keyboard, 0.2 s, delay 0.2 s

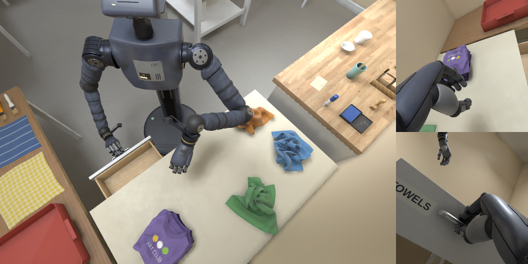R -439 1124 327, 61 34 -72, 25 -94 -24, 0, tips 15 39 124, 20 51 125, 5 50 124, -13 51 122, -29 51 110. L -78 817 193, -14 99 -9, 38 14 92, 25, tips 15 -27 124, 21 -67 125, 4 -66 125, -13 -67 122, -28 -69 110. Base. Camera 1839, 2 92 38, 100 -2 0

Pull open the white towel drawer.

R> a1 r1 w1
